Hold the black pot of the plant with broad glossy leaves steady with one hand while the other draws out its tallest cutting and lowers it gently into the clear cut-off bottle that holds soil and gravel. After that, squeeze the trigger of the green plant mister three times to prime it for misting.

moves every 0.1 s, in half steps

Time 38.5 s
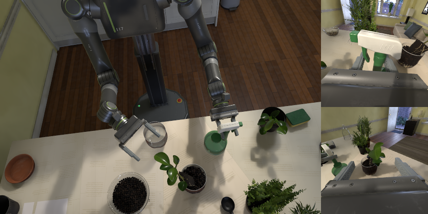C559 R465702321574527438437496422110e408715421 L546729339515524404401499484049e535725464

hold
hold
hold
hold
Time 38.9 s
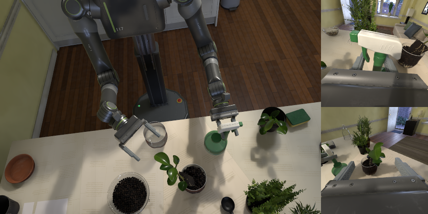C559 R465702321574527438437496422110e408715421 L546729339515524404401499484048e535725464

hold
hold
hold
hold
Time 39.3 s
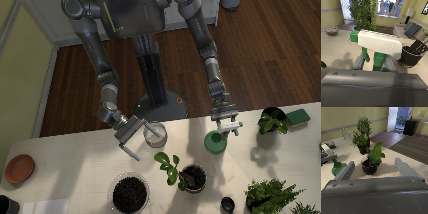C559 R465702321574527438437496422110e408715421 L546729339515524404401499484048e535725464

hold
hold
hold
hold
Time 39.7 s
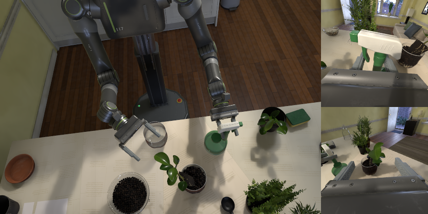C559 R465702321574527438437496422110e408715421 L546729339515524404401499484048e535725464

L498498503498500499519
hold
L498498503501500498500
hold
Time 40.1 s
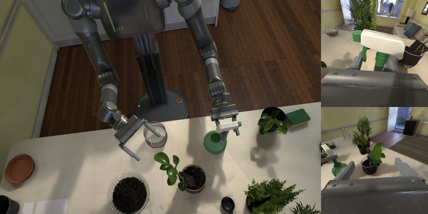C559 R465702321574527438437496422110e408715421 L546729339515524404401499484065e535725464

hold
hold
L497496500500500500472
hold
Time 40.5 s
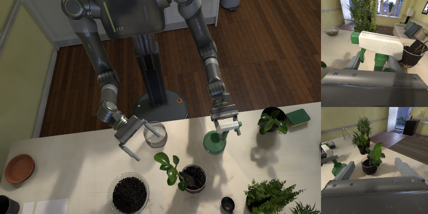C559 R465702321574527438437496422110e408715421 L546729339515524404401499484067e535725464

hold
hold
L498498503
hold
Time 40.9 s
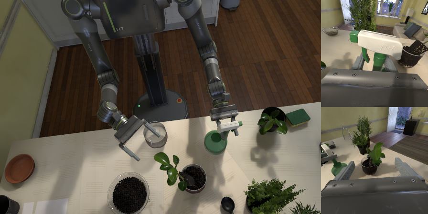C559 R465702321574527438437496422110e408715421 L546729339515524404401499484048e535725464

L498498503500500497519
hold
hold
hold
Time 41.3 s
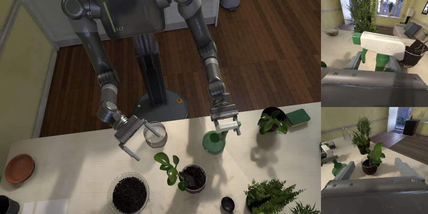C559 R465702321574527438437496422110e408715421 L546729339515524404401500484067e535725464

L499498502500500500500
hold
L498496503500500500472
hold
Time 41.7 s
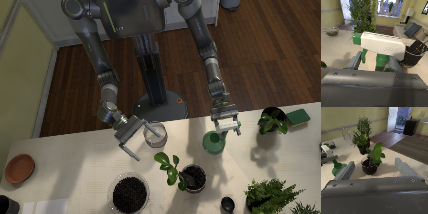C559 R465702321574527438437496422110e408715421 L546729339515524404401500484067e535725464

hold
hold
L499498502
hold
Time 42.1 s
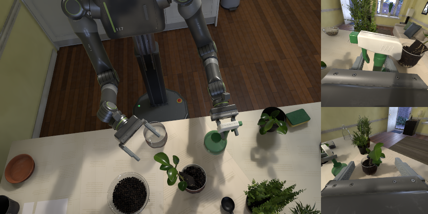C559 R465702321574527438437496422110e408715421 L546729339515524404401499484049e535725464

hold
hold
hold
hold
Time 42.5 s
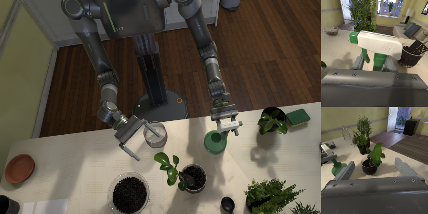C559 R465702321574527438437496422110e408715421 L546729339515524404401499484049e535725464

hold
L497498500500500497530
hold
hold
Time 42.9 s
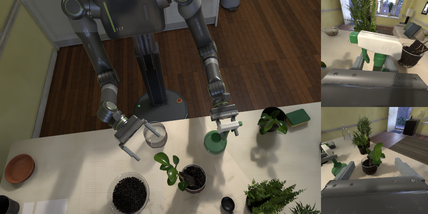C559 R465702321574527438437496422110e408715421 L546729339515524404401499484049e535725464

hold
hold
hold
L498496503
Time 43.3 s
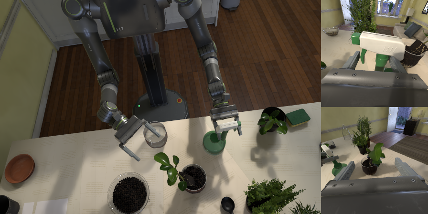C559 R465702321574527438437496422110e408715421 L546729338515524404401500484079e535725464

hold
L498498506
L496504515
L493506528
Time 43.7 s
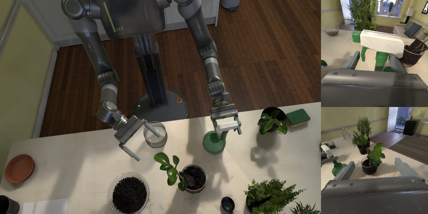C559 R465702321574527438437496422110e408715421 L546729341515524404401500484079e535726465

L490504545
L488498557500500500532
L488494564
L487490569
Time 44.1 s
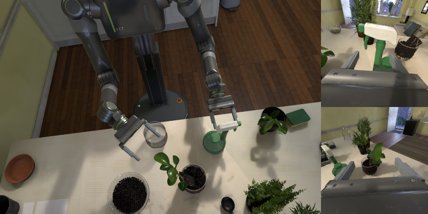C559 R465702321574527438437496422110e408715421 L544729353515524404401500484090e534727477

L486484573
L487478571
L489480560
L492484542
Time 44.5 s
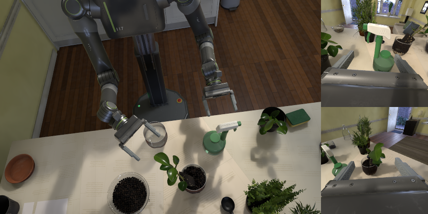C559 R465702321574527438437496422110e408715421 L542725367515524404401500484110e534726491

L495492519
L496498505
L497498500
hold
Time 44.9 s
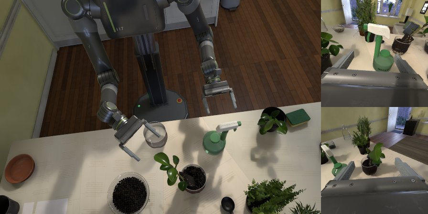C559 R465702321574527438437496422110e408715421 L541725368515524404401500484110e534726493

hold
hold
hold
hold
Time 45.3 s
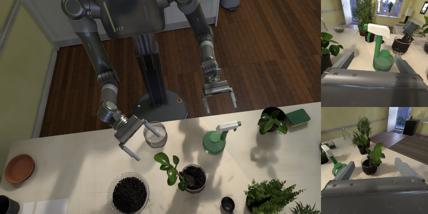C559 R465702321574527438437496422110e408715421 L541725368515524404401500484110e534726493

hold
hold
hold
hold
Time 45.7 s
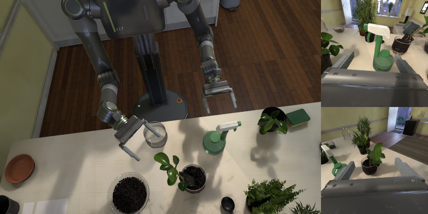C559 R465702321574527438437496422110e408715421 L541725368515524404401500484110e534726493

hold
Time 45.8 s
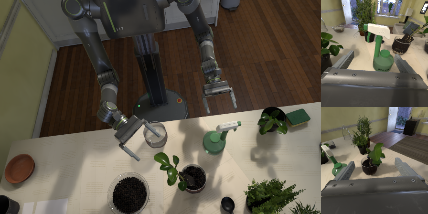C559 R465702321574527438437496422110e408715421 L541725368515524404401500484110e534726493

hold
hold
hold
hold
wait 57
done
